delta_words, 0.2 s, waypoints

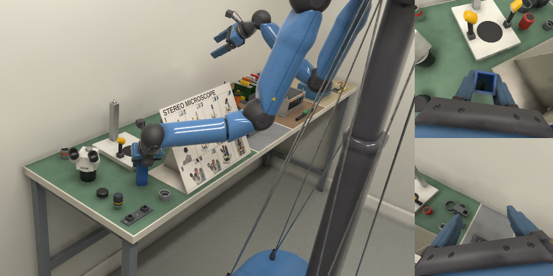R 92 487 1778, -69 64 33, 9 -38 92, 94. L -135 774 1288, -19 77 61, 96 0 30, 39. Base. Camera 857, 5 46 89, 99 -11 0

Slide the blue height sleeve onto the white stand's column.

R left 1 L up 1 near 1 tipaway 0 close 10 B500500500
